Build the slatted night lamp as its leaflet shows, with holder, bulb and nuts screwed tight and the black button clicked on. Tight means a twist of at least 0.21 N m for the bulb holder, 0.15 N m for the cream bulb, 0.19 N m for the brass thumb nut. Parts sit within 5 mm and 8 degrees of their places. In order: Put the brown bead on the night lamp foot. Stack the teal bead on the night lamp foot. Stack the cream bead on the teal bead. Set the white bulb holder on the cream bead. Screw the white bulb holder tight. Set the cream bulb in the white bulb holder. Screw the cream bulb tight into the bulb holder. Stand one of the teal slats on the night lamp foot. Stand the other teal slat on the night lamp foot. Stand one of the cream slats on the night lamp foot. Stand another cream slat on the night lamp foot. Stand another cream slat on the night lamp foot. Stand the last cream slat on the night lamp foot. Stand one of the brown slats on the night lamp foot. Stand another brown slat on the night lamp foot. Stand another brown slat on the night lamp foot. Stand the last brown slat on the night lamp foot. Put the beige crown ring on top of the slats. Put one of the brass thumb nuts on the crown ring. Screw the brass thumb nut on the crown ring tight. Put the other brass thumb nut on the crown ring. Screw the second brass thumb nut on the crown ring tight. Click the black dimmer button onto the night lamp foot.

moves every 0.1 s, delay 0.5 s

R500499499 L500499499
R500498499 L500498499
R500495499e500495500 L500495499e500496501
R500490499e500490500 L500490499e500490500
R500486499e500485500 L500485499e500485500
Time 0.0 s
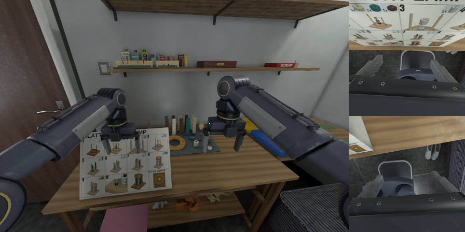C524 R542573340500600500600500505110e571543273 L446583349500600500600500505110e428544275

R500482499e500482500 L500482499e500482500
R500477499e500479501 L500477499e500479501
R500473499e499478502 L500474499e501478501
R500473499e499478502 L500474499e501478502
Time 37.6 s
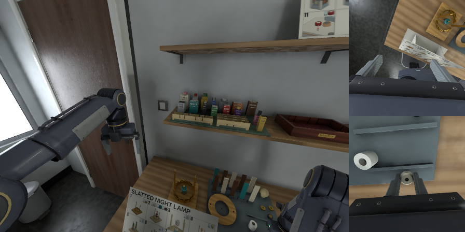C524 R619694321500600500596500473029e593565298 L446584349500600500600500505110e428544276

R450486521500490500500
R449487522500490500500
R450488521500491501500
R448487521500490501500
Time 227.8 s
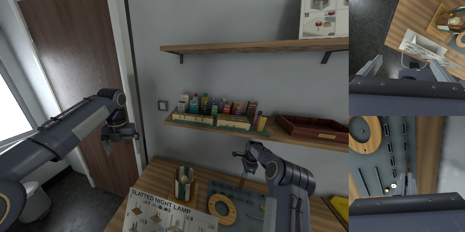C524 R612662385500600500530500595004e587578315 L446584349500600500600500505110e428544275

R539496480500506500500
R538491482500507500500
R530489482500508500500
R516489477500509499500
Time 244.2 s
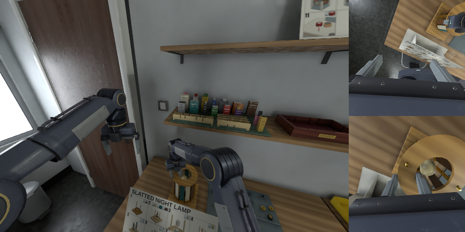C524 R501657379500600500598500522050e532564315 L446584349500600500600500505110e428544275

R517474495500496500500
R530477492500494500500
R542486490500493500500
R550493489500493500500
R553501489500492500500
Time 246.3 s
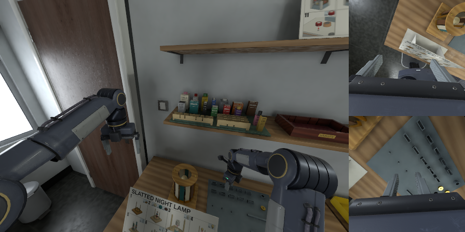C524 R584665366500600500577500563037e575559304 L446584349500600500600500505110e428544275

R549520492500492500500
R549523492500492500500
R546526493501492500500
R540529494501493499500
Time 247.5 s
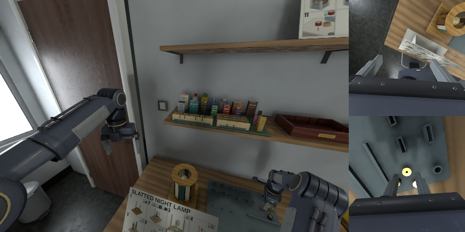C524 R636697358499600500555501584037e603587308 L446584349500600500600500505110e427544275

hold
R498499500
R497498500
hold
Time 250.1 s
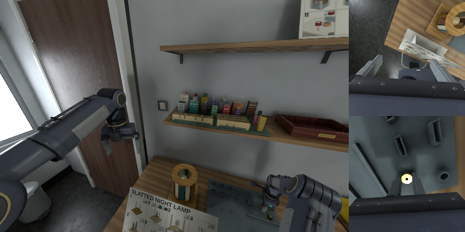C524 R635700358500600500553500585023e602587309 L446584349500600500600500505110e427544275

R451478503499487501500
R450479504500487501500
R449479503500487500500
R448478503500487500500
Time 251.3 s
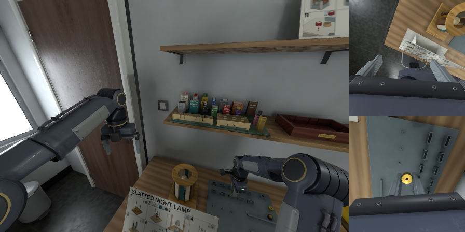C524 R579668363500600500502500600023e579559302 L446584349500600500600500505110e428544275

R452476511500487500500
R451478512500486500500
R451481512500486500500
R452487513500487500500
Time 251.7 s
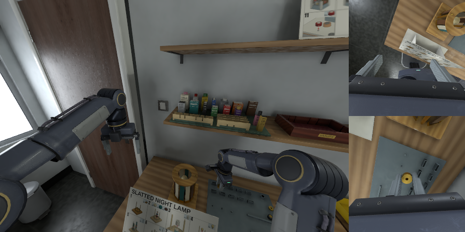C524 R559659365500600500484500599023e572556302 L446584349500600500600500505110e428544275

R451492516500487500500
R449498520500487501500
R450501522500488501500
R455503521501489500500
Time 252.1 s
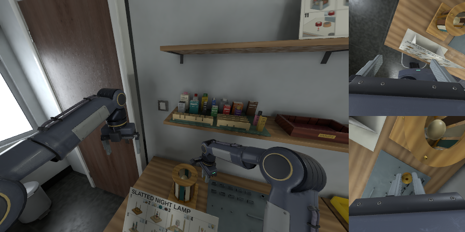C524 R538649371500600500464500593023e565557306 L446584349500600500600500505110e428544275

R459504519501489500500
R468505515501491500500
R477505512500494500500
R488502506
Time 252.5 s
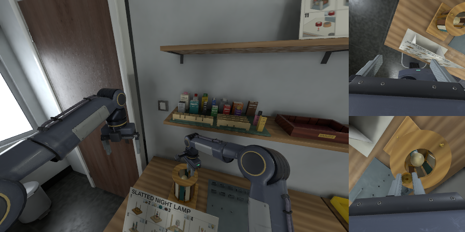C524 R515647379500600499446501584023e554564316 L446584349500600500600500505110e428544275

hold
R500499499501500501500
R501499499
hold
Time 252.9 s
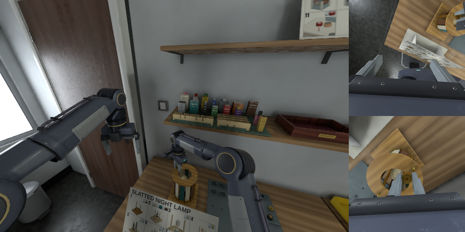C524 R502649386501600500436500576023e543572323 L446584349500600500600500505110e428544275

hold
hold
R501500499
R502500499
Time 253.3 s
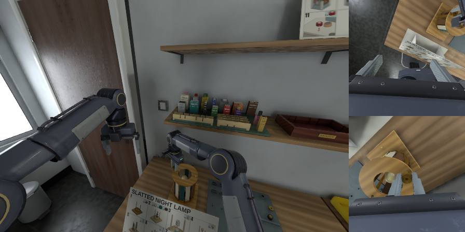C524 R499649387500600500435500576023e542573323 L446584349500600500600500505110e428544275

hold
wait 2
R500500498
R499501497
R499501497
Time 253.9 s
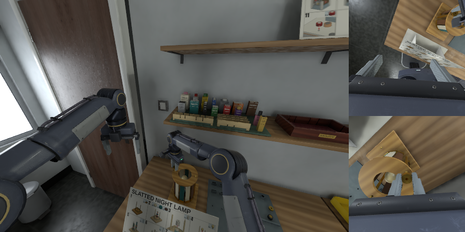C524 R500649387500600500435500576023e543573323 L446584349500600500600500505110e428544275

R500502498
R500502499
R501503499
R501504499
R501504499
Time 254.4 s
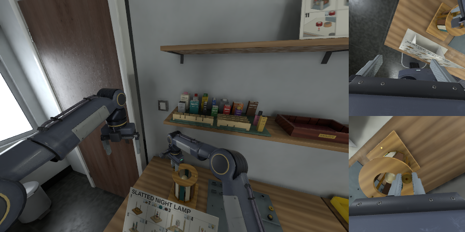C524 R500650387500600500435500576023e543573323 L446584349500600500600500505110e428544275

R500504499
R500504499
R500503498
R500499499
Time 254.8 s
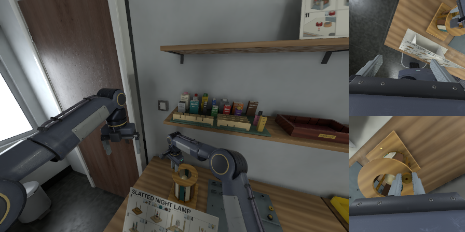C524 R500652387500600500435500576023e543573324 L446584349500600500600500505110e428544275

hold
hold
hold
hold
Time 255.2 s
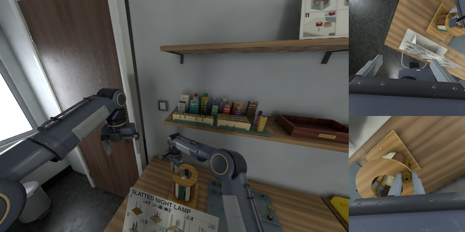C524 R500653387500600500435500576023e542574324 L446584349500600500600500505110e428544275

hold
R500499498500523500500
R500500498500546500500
R500500498500556500500
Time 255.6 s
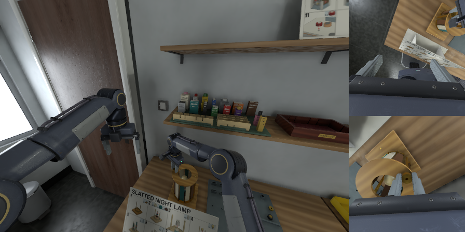C524 R500653387500600500435500576023e542574324 L446584349500600500600500505110e428544275

R500500498500558500500
R500500498500557500500
R500500498500558500500
R500500498500558500500
R500500498500558500500
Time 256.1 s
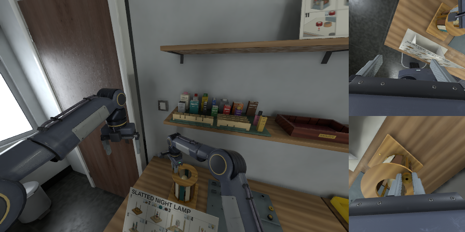C524 R500653387500600500482500598023e540572323 L446584349500600500600500505110e428544275

R500500498500557500500
R500500498500558500500
R500500498500558500500
R500500498500554500500
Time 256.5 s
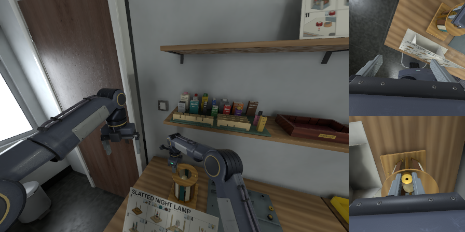C524 R500653387500600500554500584023e535570320 L446584349500600500600500505110e428544275

R500500498500541500500
R500500498500528500500
R500500498500521500500
R500500498500519500500
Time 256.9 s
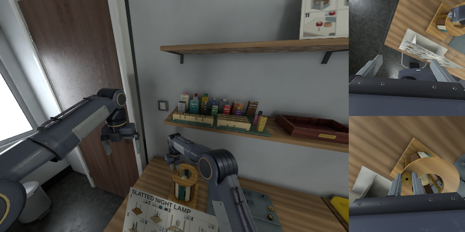C524 R500653387500600500599500516023e530569318 L446584349500600500600500505110e428544275

R500500498500518500500
R500500498500521501500
R500500498500534500500
R500500498500546500514
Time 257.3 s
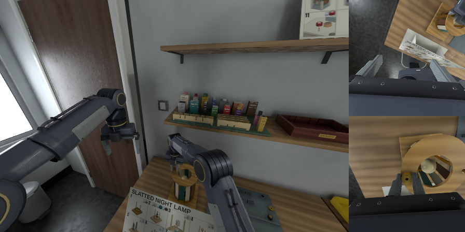C524 R500653387500600500593500462023e527569317 L446584349500600500600500505110e428544275

R500500498500540500508
R500500498500527500500
R500500498500520500500
R501500499500519500500
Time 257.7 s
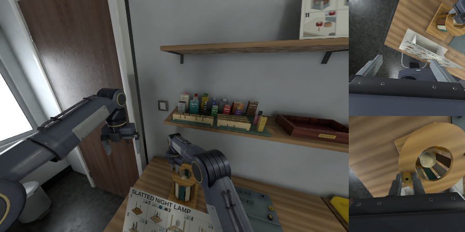C524 R500653387500600500576500435023e525569316 L446584349500600500600500505110e428544275

R501500499500519500500
R501499499501513500500
R500499499501488500500
R501499499500460500500
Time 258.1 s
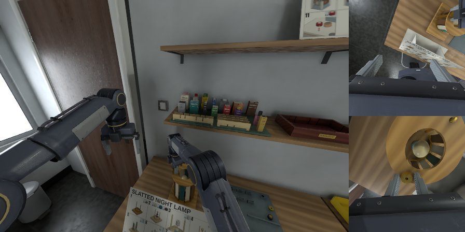C524 R500653387500600500533500406031e522569315 L446584349500600500600500505110e428544275

R501499499500445500500
R501499499500443500500
R500499499500443500500
R501499500500442500500
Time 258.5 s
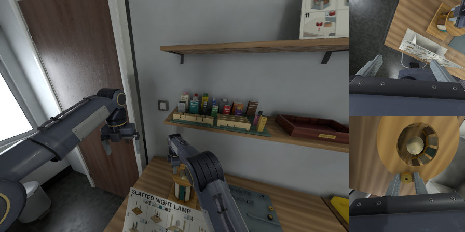C524 R500654386500600500514500401031e521569315 L446584349500600500600500505110e428544275

R501499499500442500500
R501499499500442500500
R501499499500443500500
R500499499500443500500
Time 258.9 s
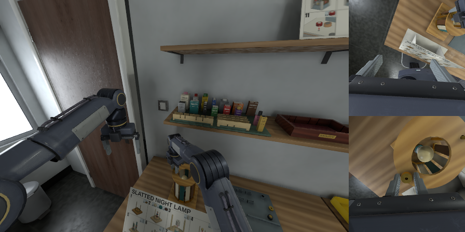C524 R500654386500600500579500439031e526569317 L446584349500600500600500505110e428544275

R500500499500443500500
R501500499500442500500
R501499499500443500500
R501499498500442500500
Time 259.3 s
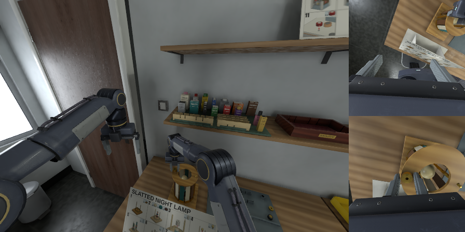C524 R500653387500600500598500519031e532570319 L446584349500600500600500505110e428544275

R500499499500443500500
R500499499500443500500
R501500499500442500500
R501500499500442500484
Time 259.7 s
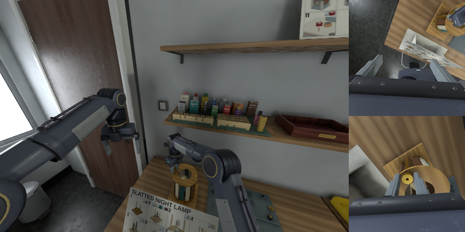C524 R500654387500600500552500586031e537571321 L446584349500600500600500505110e428544275

R500499499500443500500
R500499499501447500500
R500499499501466500500
R501500499500488500500
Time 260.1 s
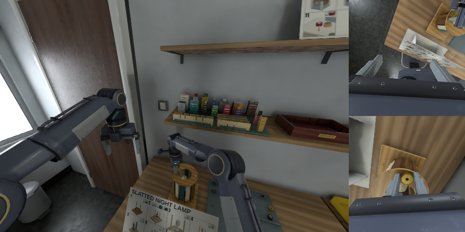C524 R499653386500600500470500595031e542573324 L446584349500600500600500505110e428544275

R501500499500498500500
hold
hold
hold
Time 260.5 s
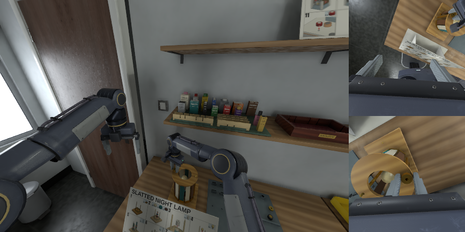C524 R500653386500600500412500547024e545575325 L446584349500600500600500505110e428544275

R500500499500523500500
R500500499500547500500
R501500499500556500500
R501500499500557500500
R501500499500557500500
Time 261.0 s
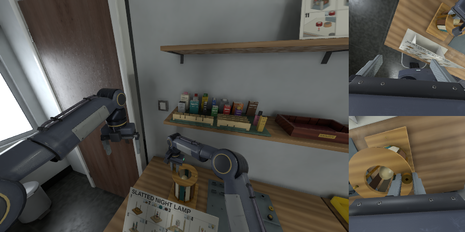C524 R500653387500600500410500543024e545575325 L446584349500600500600500505110e428544275

R501500498500558500500
R501500498500558500500
R501500498500557500500
R501500498500556500500
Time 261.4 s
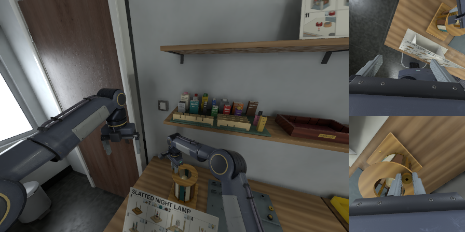C524 R500653387500600500462500593024e541573324 L446584349500600500600500505110e428544275

R501500498500557500500
R501500497500558500500
R501500497500557500500
R501500497499558500500
